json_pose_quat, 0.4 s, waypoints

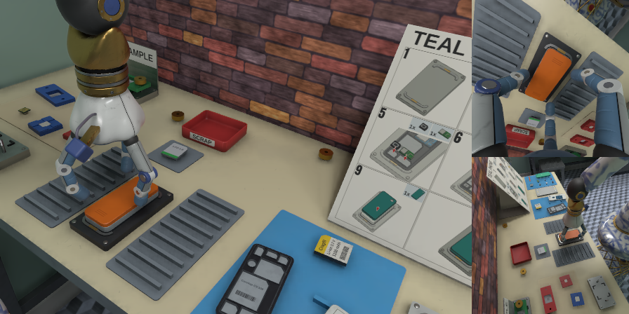R 409 4 49, 0 0 -100, 0 100 0, 75, tips 0 -46 147, 39 22 146, -39 23 147. Base. Camera 127 -359 407, 71 42 -57, 55 -83 7
{"arm": {"position": [0.409, 0.004, 0.049], "rotation": [0.001, -0.002, -1.000, 0.000], "gripper": 0.075, "thumb": [0.000, -0.046, 0.147], "index": [0.039, 0.022, 0.146], "middle": [-0.039, 0.023, 0.147]}, "base": [0.000, 0.000, 0.000]}

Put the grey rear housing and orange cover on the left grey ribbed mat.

{"arm": {"position": [0.409, 0.004, 0.023], "thumb": [0.000, -0.046, 0.146], "middle": [-0.040, 0.023, 0.146]}}
